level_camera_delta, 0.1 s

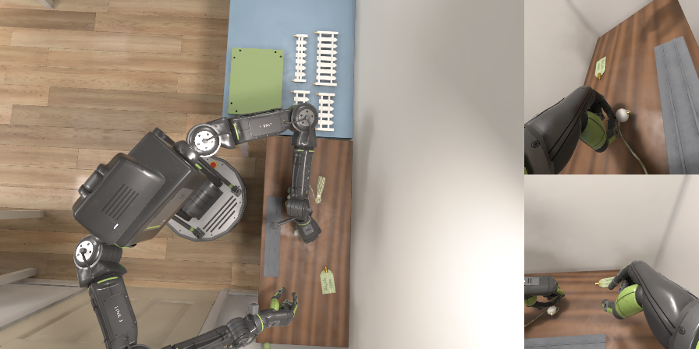R 93 1098 -291, 33 76 55, 92 -12 -38, 12, tips 15 28 124, 15 66 126, 6 43 74, -10 41 66, -21 39 59. L 165 1236 -90, 3 100 3, -47 -1 88, 0, tips 17 -38 106, 19 -51 108, 7 -44 69, -10 -41 61, -21 -40 56. Base. Camera 1263, 0 99 11, 100 0 0

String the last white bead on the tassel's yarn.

R500500500500500500501t500500500i500500500m500500500l500501499 L501493500505500491500t501497499i501503498m500500500r500500500l501500500 B500500500
